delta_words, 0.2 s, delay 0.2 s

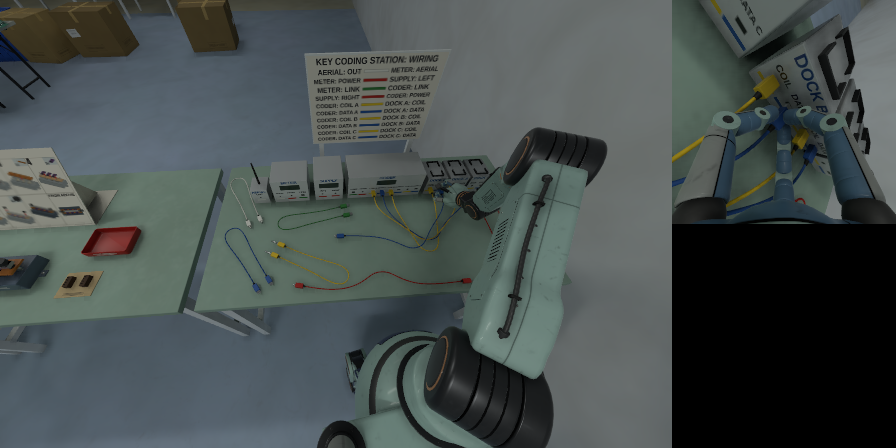R 450 713 646, -6 60 80, 83 -41 37, 10, tips 0 -15 145, 7 4 142, -14 8 145. Base. Head -11 56. Camera 767, 0 83 55, 100 0 0

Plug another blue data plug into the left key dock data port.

R down 2 away 5 tipaway 0 close 10t500506497i500500500m506492496 B500500500
